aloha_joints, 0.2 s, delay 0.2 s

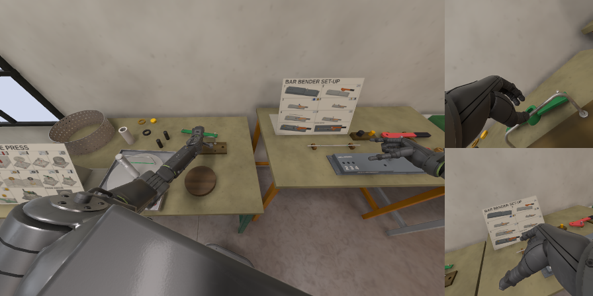R joints 23 53 -6 93 83 -56 34, 580 -327 377, 17 77 -62, 98 -22 0, 56, tips 13 -7 104, 13 86 105, 6 37 62, -9 34 55, -18 33 50. L joints 25 21 -20 55 -43 -24 79, 663 365 107, 49 20 -85, -79 -32 -53, 20, tips 12 -23 105, 20 -55 105, 5 -55 105, -8 -34 56, -18 -33 50. Torso joints 896. Base. Head 21 52. Camera 125 26 759, 58 22 -78, 36 -93 0
[0.437, 0.374, -0.347, 0.959, -0.745, -0.426, 1.371, 0.25, 0.012, -0.023, 0.105, 0.020, -0.055, 0.105, 0.005, -0.055, 0.105, -0.008, -0.034, 0.056, -0.018, -0.033, 0.050, 0.404, 0.923, -0.101, 1.622, 1.456, -0.982, 0.587, 0.69, 0.013, -0.007, 0.104, 0.013, 0.086, 0.105, 0.006, 0.037, 0.062, -0.009, 0.034, 0.055, -0.018, 0.033, 0.050, 0.896, 0.000, 0.000, 0.000, 0.367, 0.899]

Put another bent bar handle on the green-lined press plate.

[0.448, 0.353, -0.329, 0.906, -0.817, -0.394, 1.421, 0.23, 0.012, -0.025, 0.105, 0.020, -0.054, 0.105, 0.005, -0.054, 0.105, -0.008, -0.034, 0.056, -0.018, -0.033, 0.050, 0.404, 0.922, -0.101, 1.621, 1.456, -0.982, 0.586, 0.68, 0.013, -0.007, 0.105, 0.013, 0.085, 0.105, 0.006, 0.037, 0.062, -0.009, 0.034, 0.055, -0.018, 0.033, 0.050, 0.896, 0.000, 0.000, 0.000, 0.365, 0.899]
